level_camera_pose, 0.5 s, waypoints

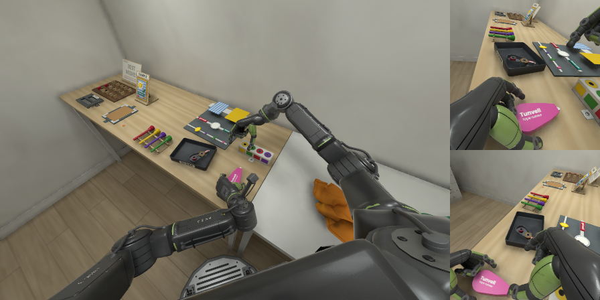R 59 454 436, -24 85 -46, -89 -1 46, 44, tips 15 6 124, 15 87 125, 6 44 74, -10 40 66, -21 39 60. L 34 569 338, 35 69 64, 87 2 -49, 50, tips 15 -2 124, 15 -91 126, 6 -43 71, -10 -40 62, -21 -39 57. Base. Camera 1396, 0 75 67, 100 0 0
R515613359476585454411499546044t500500500i500500500m500500500r500500500l500500500 L509642335535569564587502451050t500500500i500500500m500500500r500500500l500500500 B500500500

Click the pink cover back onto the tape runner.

R515613359476585454411499546043 L502624331535569564587502451051t500501500m500500503r500500504l500500503
